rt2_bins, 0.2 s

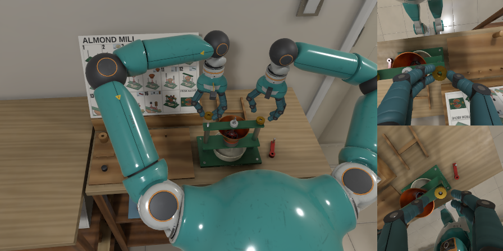R 405 -111 216, 0 0 -100, -52 -85 0, 42, tips 0 -30 145, 12 29 147, -12 29 147. L 406 70 222, -18 3 -98, 18 98 0, 21, tips 0 20 145, 12 -17 146, -12 -17 146. Base. Camera -191 207 890, 63 -8 -77, -9 -100 2

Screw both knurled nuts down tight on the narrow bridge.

0 128 128 128 128 128 128 171 128 128 128 128 128 128 128 128 128 129 127 121 128 128 128 244 128 128 128 128 128 128 128 128 128 128 128 128
